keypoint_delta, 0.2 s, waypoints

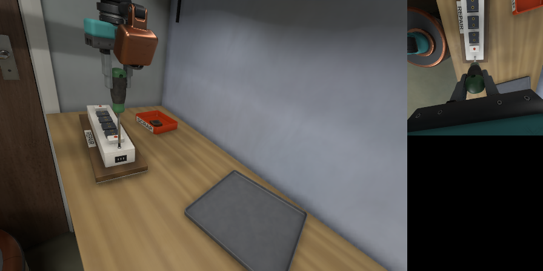R -183 125 446, 0 100 0, 69 0 72, 33. Camera 389, 9 45 89, 98 -19 0

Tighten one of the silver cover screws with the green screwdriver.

R500498501508500504492500494
